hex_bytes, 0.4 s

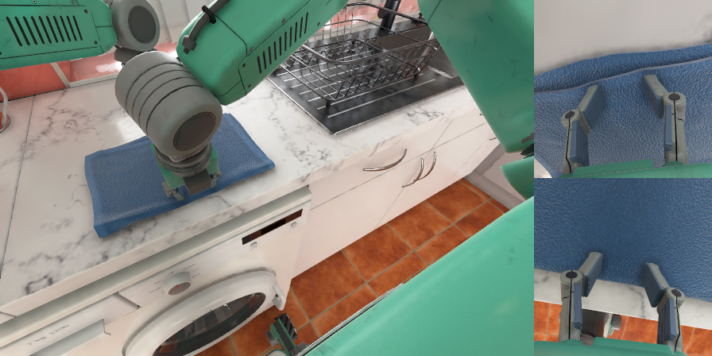R -130 330 265, -18 94 30, 86 0 50, 46. L -217 332 415, 0 100 0, 86 0 50, 46. Base. Camera 1258, 0 76 65, 100 0 0

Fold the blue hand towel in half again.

8037FF8057F3807800AF97FF7FD8067FE8087F6B0A800800800
